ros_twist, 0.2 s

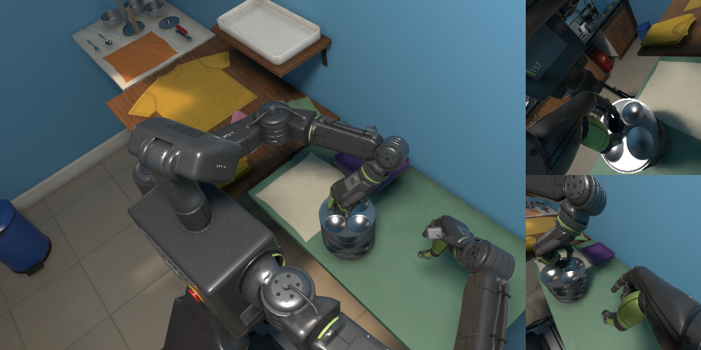R 383 -292 226, -22 45 -86, 90 43 0, 23, tips 15 20 124, 15 74 126, 6 43 74, -10 40 66, -21 39 59. L 371 -69 181, 0 2 -100, 83 -55 -1, 23, tips 15 -27 124, 24 -66 125, 6 -65 125, -10 -43 55, -22 -42 51. Base. Camera -121 -529 1182, 33 55 -77, 72 -67 -18

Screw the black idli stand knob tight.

right_twist: {linear: {x: 0.001, y: 0.002, z: 0.000}, angular: {x: 0.00, y: 0.00, z: 0.00}}
right_gripper: {position: 0.023}
right_thumb: {thumb_x: 0.000, thumb_y: 0.000, thumb_z: 0.000}
right_index: {index_x: 0.000, index_y: 0.000, index_z: 0.000}
right_middle: {middle_x: 0.000, middle_y: 0.000, middle_z: 0.000}
right_ring: {ring_x: 0.000, ring_y: 0.000, ring_z: 0.000}
right_little: {little_x: 0.000, little_y: 0.000, little_z: 0.000}
left_twist: {linear: {x: 0.001, y: 0.001, z: 0.007}, angular: {x: 0.00, y: 0.00, z: 0.00}}
left_gripper: {position: 0.009}
left_thumb: {thumb_x: -0.002, thumb_y: 0.014, thumb_z: 0.005}
left_index: {index_x: 0.004, index_y: -0.005, index_z: 0.001}
left_middle: {middle_x: 0.001, middle_y: -0.009, middle_z: 0.003}
left_ring: {ring_x: 0.000, ring_y: 0.000, ring_z: 0.000}
left_little: {little_x: 0.000, little_y: 0.000, little_z: 0.000}
cmd_vel: {linear: {x: 0.000, y: 0.000}, angular: {z: 0.00}}
